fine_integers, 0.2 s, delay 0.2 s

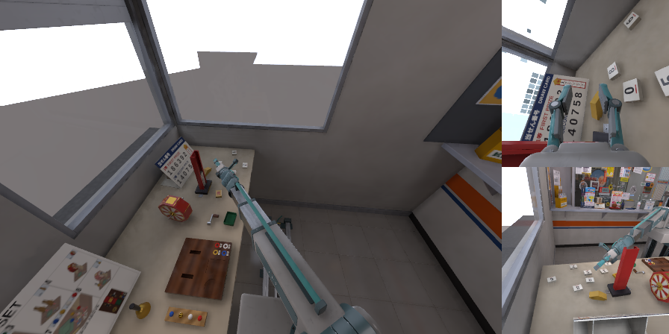R 819 472 884, 83 51 -22, 11 -53 -84, 46. Camera 38 179 1597, 73 8 -68, 11 -99 0
81862,47200,88371,-18791,4578,-10837,4599

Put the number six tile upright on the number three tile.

88796,45674,87986,-21573,3654,-12417,4599
